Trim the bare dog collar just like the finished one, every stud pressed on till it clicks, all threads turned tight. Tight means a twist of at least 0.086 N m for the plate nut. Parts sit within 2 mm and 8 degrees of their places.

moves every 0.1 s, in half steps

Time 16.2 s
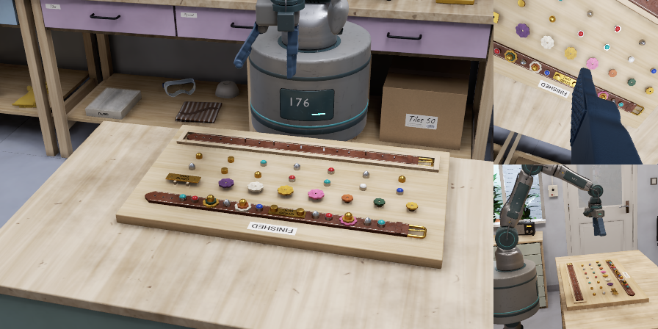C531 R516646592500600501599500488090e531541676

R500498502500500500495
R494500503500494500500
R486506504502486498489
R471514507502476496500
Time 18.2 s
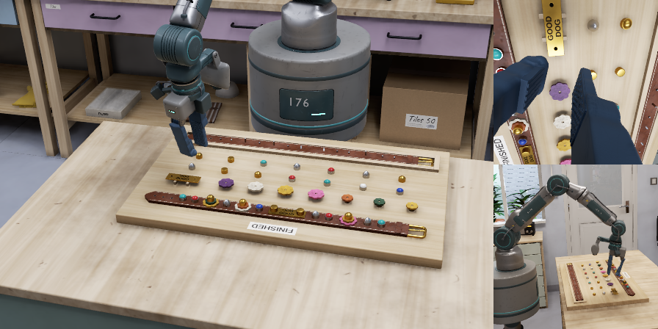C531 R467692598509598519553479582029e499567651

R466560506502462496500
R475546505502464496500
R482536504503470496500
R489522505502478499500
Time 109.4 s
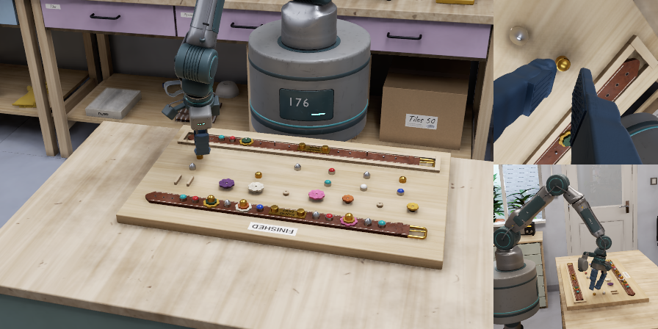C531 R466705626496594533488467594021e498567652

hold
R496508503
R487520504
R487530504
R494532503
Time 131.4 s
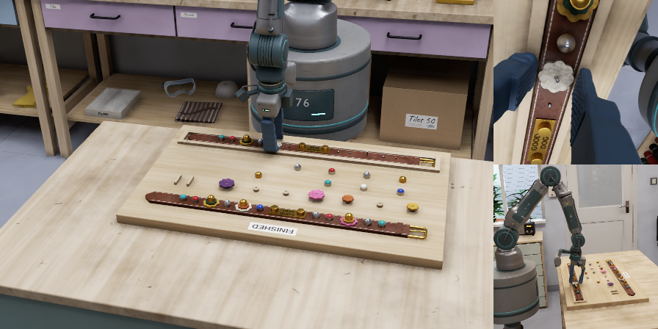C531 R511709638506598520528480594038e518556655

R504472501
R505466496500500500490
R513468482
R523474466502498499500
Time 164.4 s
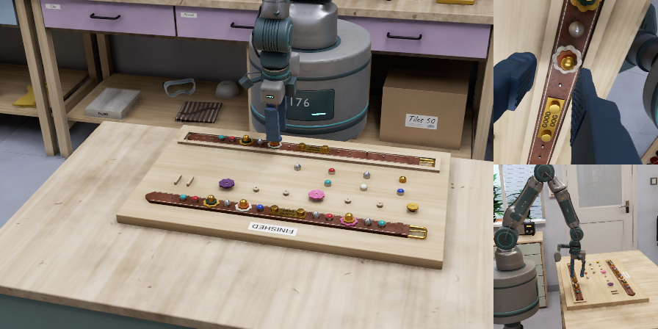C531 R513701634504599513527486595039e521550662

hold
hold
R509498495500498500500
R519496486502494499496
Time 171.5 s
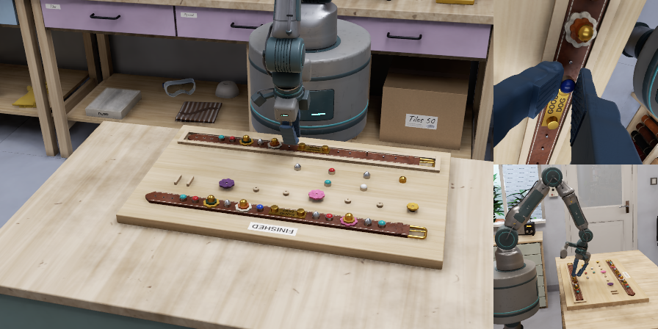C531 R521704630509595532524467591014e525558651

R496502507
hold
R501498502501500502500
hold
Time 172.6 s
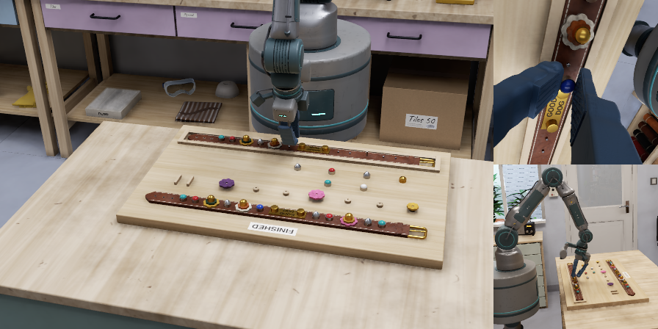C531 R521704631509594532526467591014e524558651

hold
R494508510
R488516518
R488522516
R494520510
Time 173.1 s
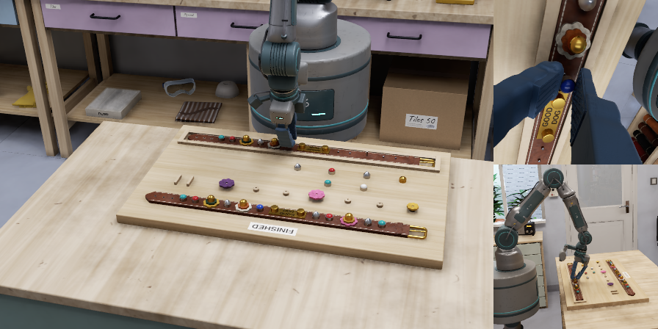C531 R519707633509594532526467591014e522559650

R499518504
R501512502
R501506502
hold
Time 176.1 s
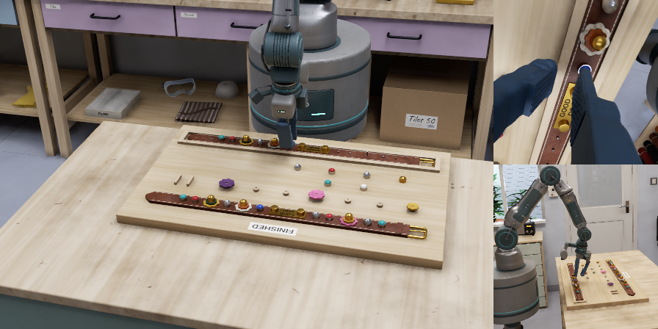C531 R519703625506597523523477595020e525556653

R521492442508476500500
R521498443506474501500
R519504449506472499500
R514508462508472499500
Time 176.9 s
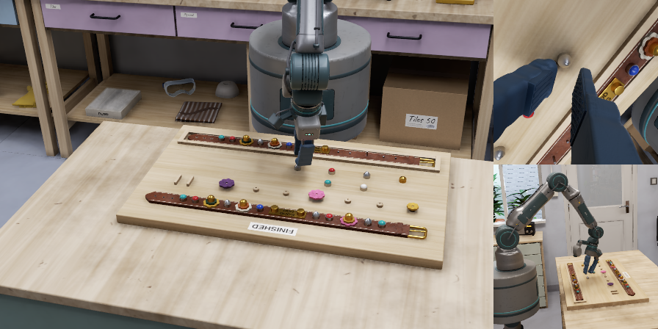C531 R525705609497594533491467594020e532565643

R500500500500496500500
hold
hold
hold
R487510506
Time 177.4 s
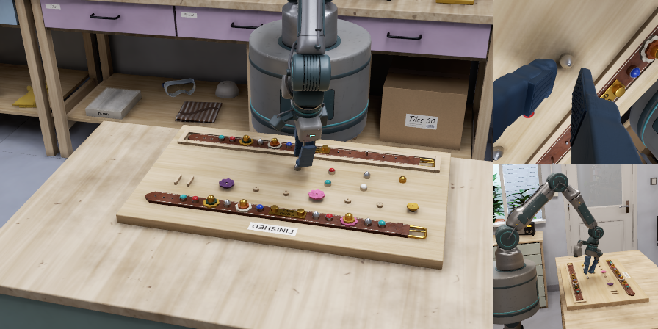C531 R525705609496594533489467594020e532566642

R478522511
R478532511
R489530507
R498530504
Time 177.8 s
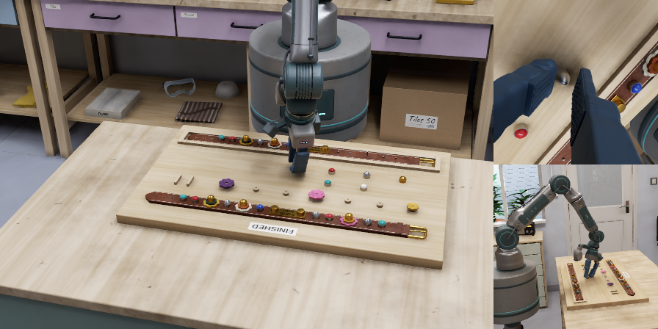C531 R521711611496594533489467594020e530569640

R499526504
R499518506
R499516508502500500495
hold
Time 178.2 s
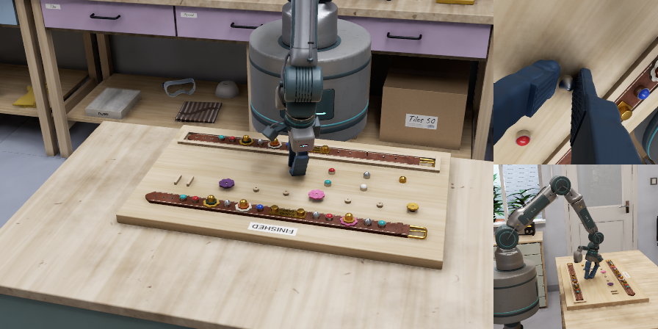C531 R521712610496595531489468594018e529570639

hold
hold
R499508508
R499498508
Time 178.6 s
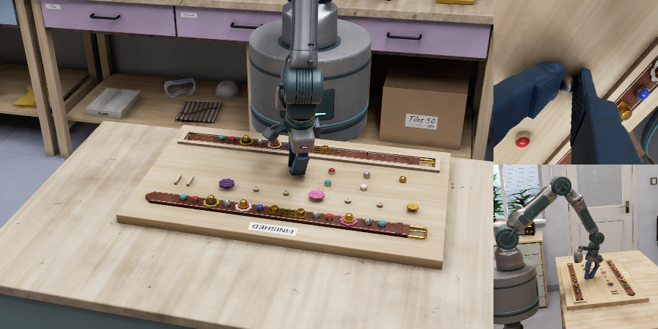C531 R521713610496594533489467594014e529570638

R501484508
R505464509
R513452508500502500500
R523452511500508500500
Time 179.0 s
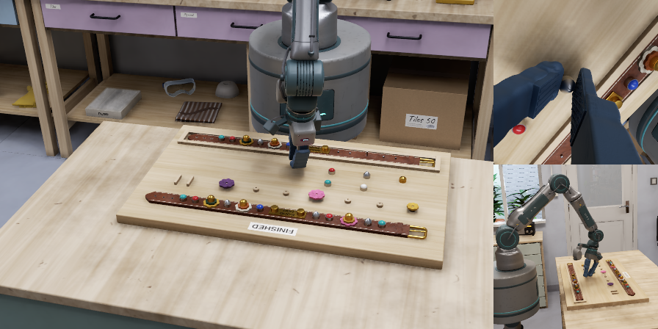C531 R522707611496594533490467594014e530566642

R538464517500514500500
R556474524500518500500
R568484527500520500500
R577492531500522498500
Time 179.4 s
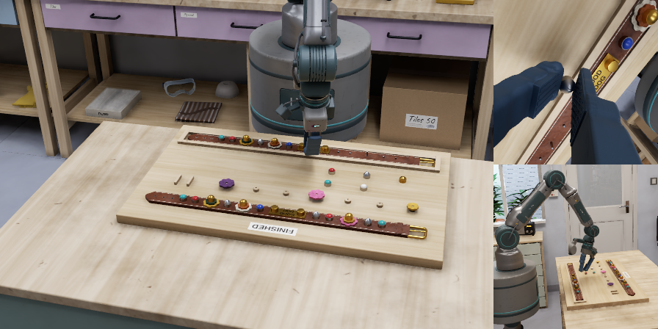C531 R532702615499594533500467594014e535561646

R576498531500522498500
R569504530500522498500
R554506524500522498500
R540508516500522498500
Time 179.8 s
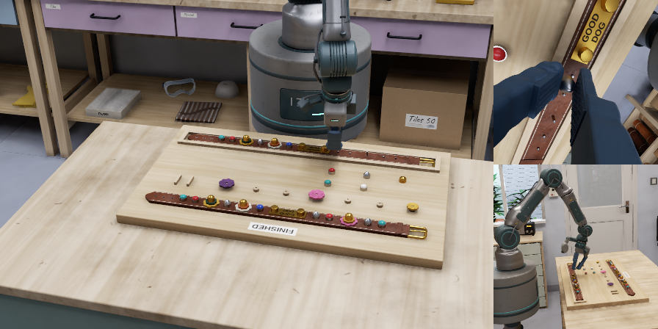C531 R546703621505594532515467593014e541560648

R526508512500520500500
R516506507500516500500
R507504505500512498500
hold
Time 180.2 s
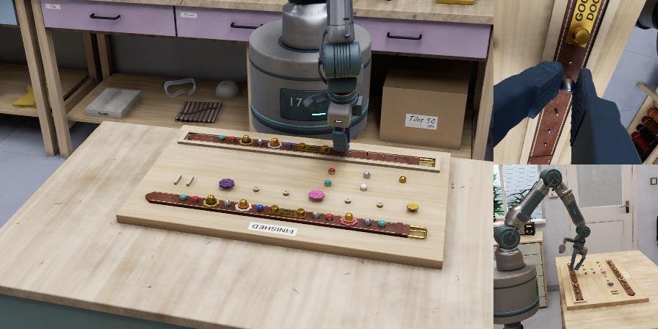C531 R550704622508594532526467591014e542560648

hold
hold
hold
R491506513
R483514521
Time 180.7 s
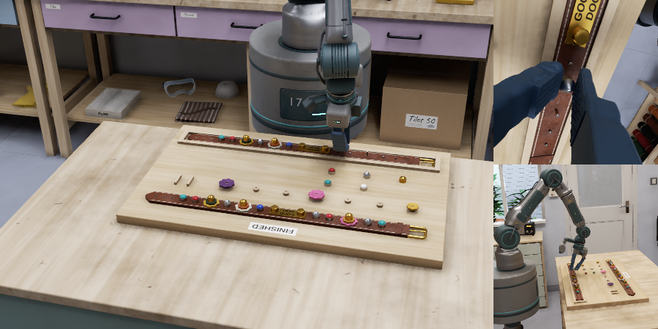C531 R550705623509594532526467591014e542560647

R485522521
R492520510
R499518504
R499512502
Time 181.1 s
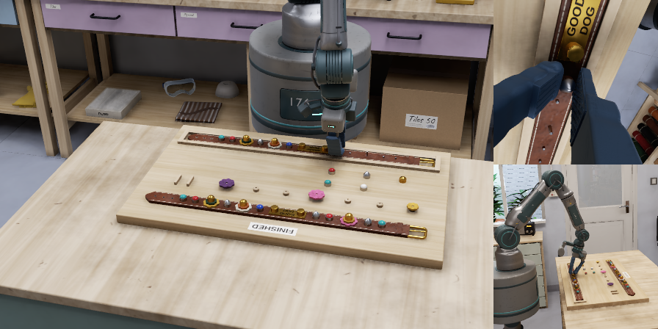C531 R548709625509594532526467591014e541562645

R499506502
hold
hold
hold
R501498502500500500503
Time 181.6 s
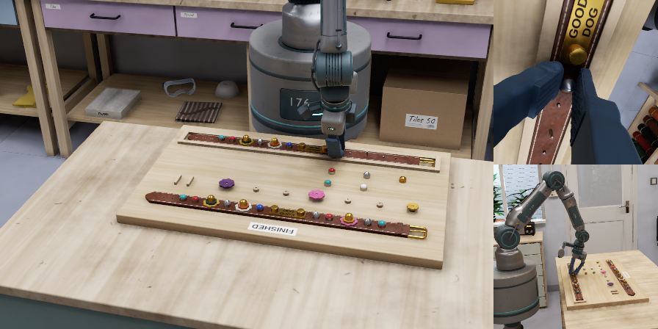C531 R548710625509594532526467591014e540563645

hold
R501490502498500501500
R501478502492500502500
R499472498488498503500
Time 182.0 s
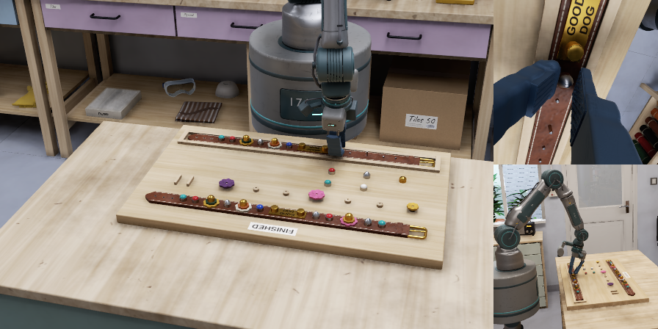C531 R548708625508595529526470592017e541561646

R497474490485498504500
R494486485486500504500
R493496481
R494504485
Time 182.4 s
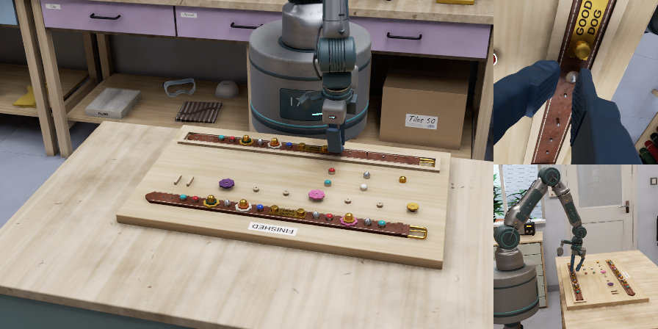C531 R547706622506597522526477594017e541558650

R498512492
R499522502
R500530506498500501500
R500534508
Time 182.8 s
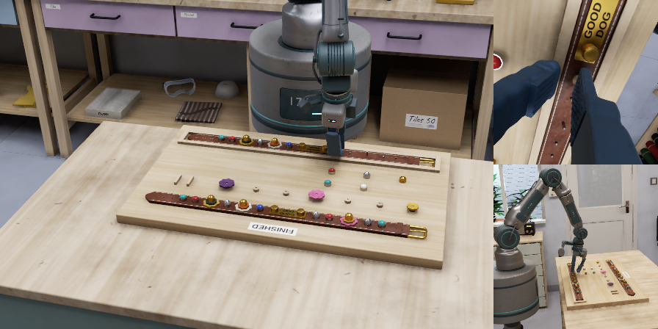C531 R547708621507597521526478594017e541559648

hold
hold
hold
hold
R500512506
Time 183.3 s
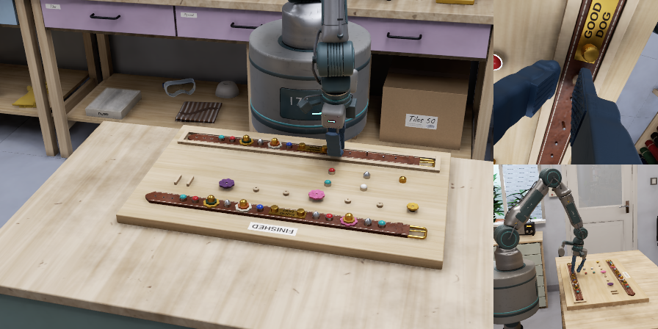C531 R547708621507597522526477594017e541560648

R499492504
R498480501
R499472496498498501503
R498474486500494500500
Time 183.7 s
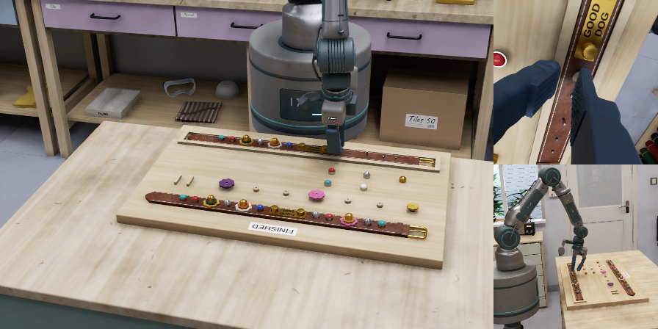C531 R547705620506597522526477594019e541557650

R495480474502488501500
R493486458506482500500
R491492453508476500500
R491500453508474498500
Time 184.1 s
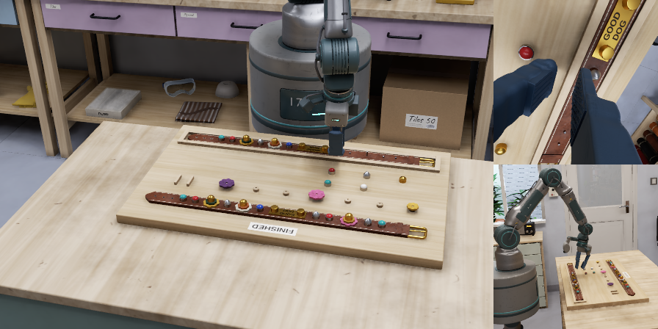C531 R545702613504596526515474595020e541560648

R492504459506472499500
R495508468506472499500
R497508478506472500500
R498508488506478500500
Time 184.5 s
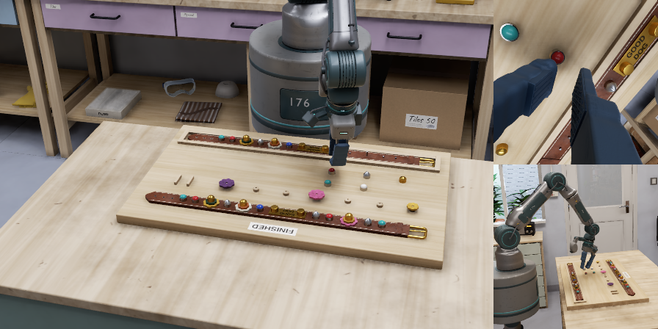C531 R544704606499595531496469595020e542566642

R496506494504484500500
R498504498502492500500
R498500500500496500500
R500498502
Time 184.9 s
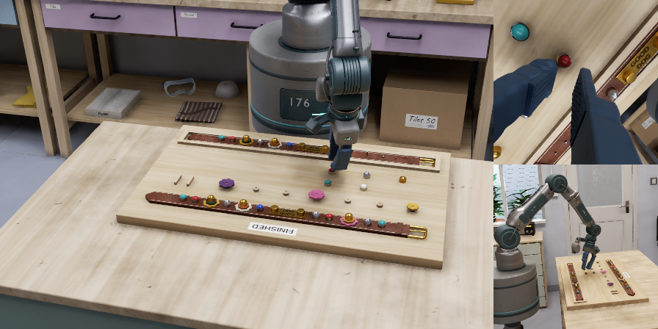C531 R544705604496594533489467594020e543568640

hold
hold
R487510504
R479522505
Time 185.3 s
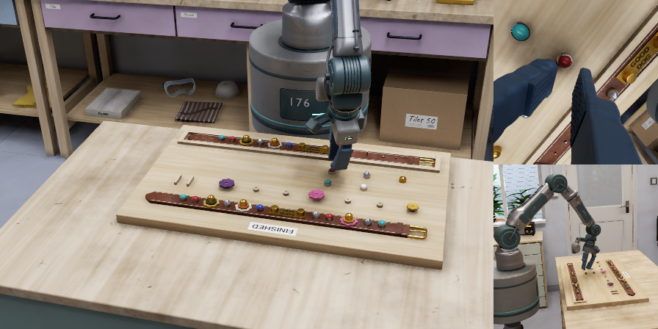C531 R543705604496594533489467594020e543568640

R479532505
R490532503
R495530505
R499526506
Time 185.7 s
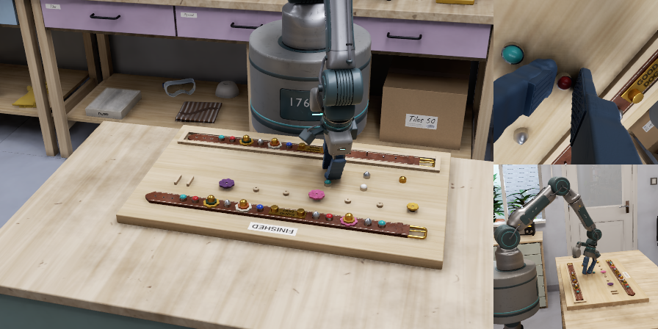C531 R541712605496594533489467594019e541572637

R499518508
R499516508502500500495
hold
hold
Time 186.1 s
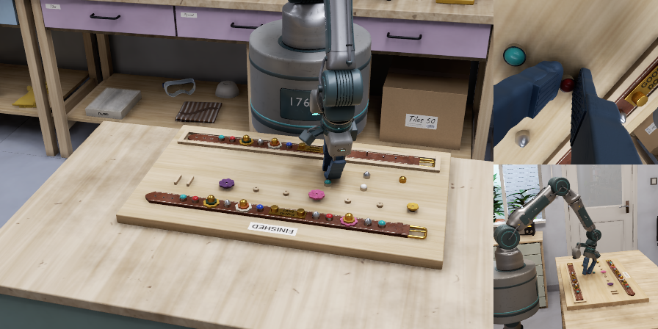C531 R541713605496595532489468594014e541572637

R499514508502500500497
R499514508502500500500
hold
R499508508502500500496
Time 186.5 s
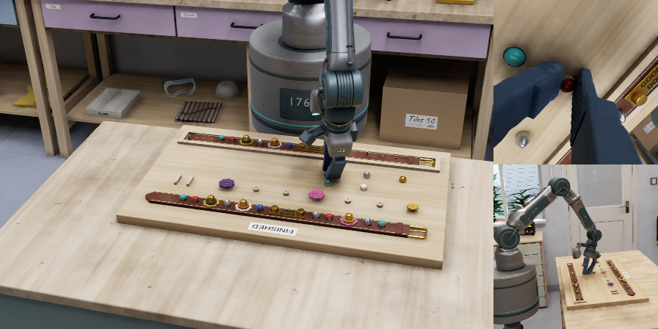C531 R541713605496594533489467594014e541573636

R499498508500500500509
R499484510
R501464510
R509452511500504500500
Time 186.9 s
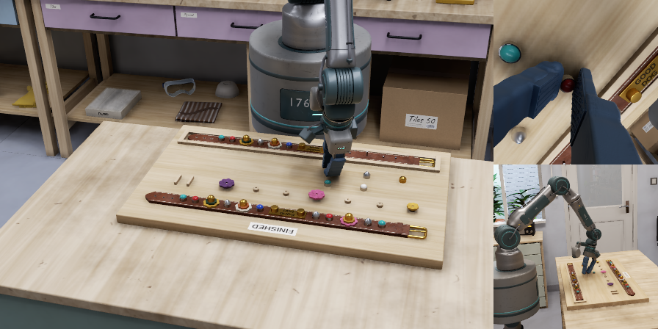C531 R541710606496594533489467594014e541570638

R518452518500508500500
R531464530500516500500
R542474542500522500500
R549486548502526498500
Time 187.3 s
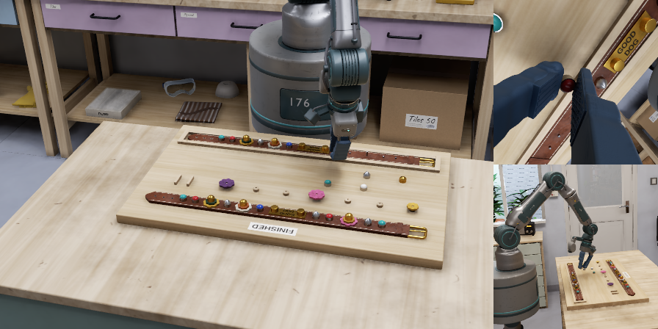C531 R546703611499594533499467594014e543563644

R547496547502526498500
R539506539500528498500
R530508530500528498500
R521506522500526498500
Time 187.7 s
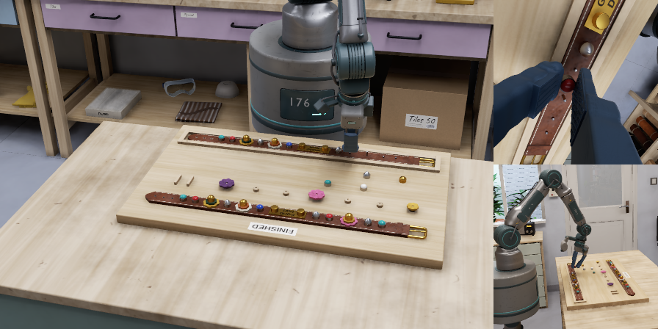C531 R555703619505594533516467593014e546561647

R510506515500520500500
R506504509500514500500
hold
hold
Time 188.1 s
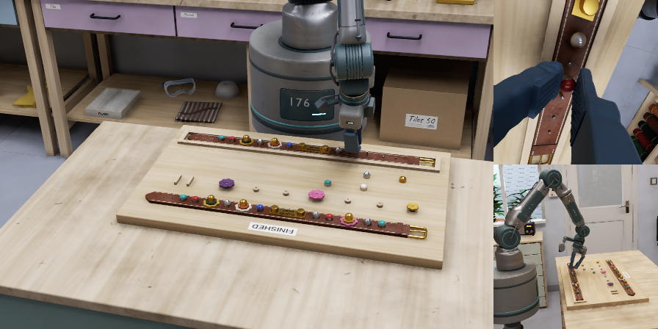C531 R557705620509594532526467591014e546561647

hold
hold
R491506511
R487514520
R487522520
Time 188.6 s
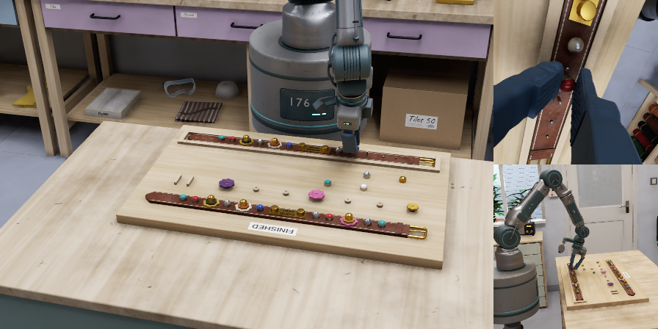C531 R555706622509594532526467591014e545561647

R494520510
R499518502
R501512502
R499506502
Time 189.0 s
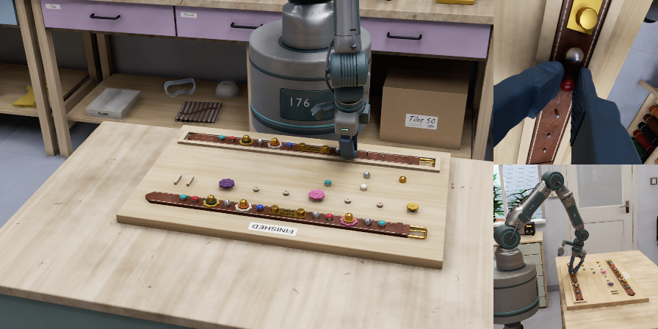C531 R555710623509594532526467591014e545564644

hold
hold
hold
R501498502500500500510
R501498502500500500503
